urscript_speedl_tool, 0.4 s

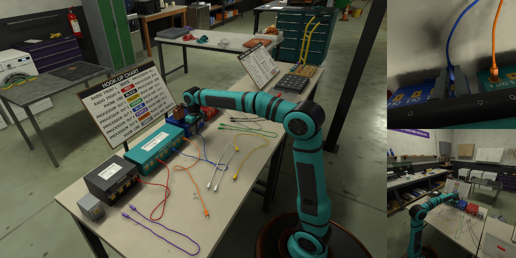R -32 766 1082, 0 100 0, -58 0 -82, 12. Base. Camera 815, -3 57 82, 100 5 0

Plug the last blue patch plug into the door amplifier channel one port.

speedl(in_tool([-0.040, -0.002, -0.001, 0.00, -0.03, 0.00]), a=5)
rq_move(255)
set_base([0.000, 0.000, 0.000])
